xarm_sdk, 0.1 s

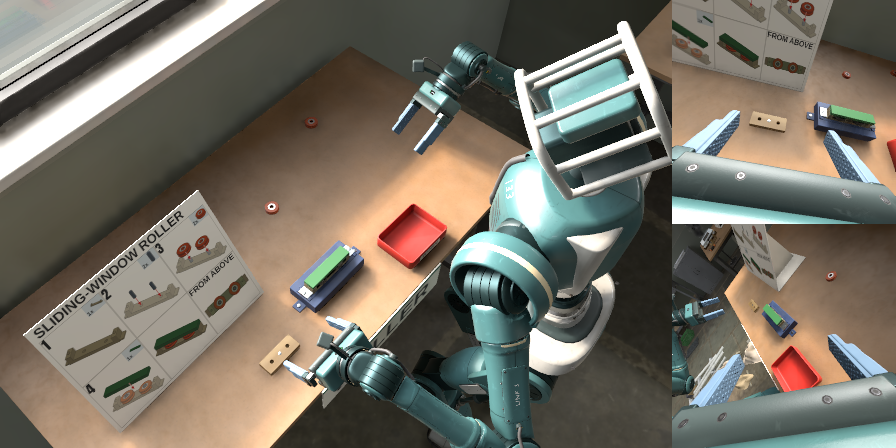R 391 -47 246, 19 77 -61, 76 -51 -41, 110. L 302 439 154, 81 -10 -58, -10 -99 3, 110. Base. Camera -39 817 1311, 33 -45 -83, -81 -58 -1
right.set_servo_cartesian([390.8, -47.5, 245.6, -146.3, -42.9, 31.6])
right.set_gripper_position(850)
left.set_servo_cartesian([302.1, 438.7, 154.3, 177.5, -54.2, -3.9])
left.set_gripper_position(850)
base.move(0.0, 0.0, 0.0)

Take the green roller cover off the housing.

right.set_servo_cartesian([390.6, -47.5, 245.6, -146.3, -42.9, 31.6])
left.set_servo_cartesian([302.0, 438.7, 154.3, 177.5, -54.2, -3.9])
base.move(19.7, 23.2, 1.3)
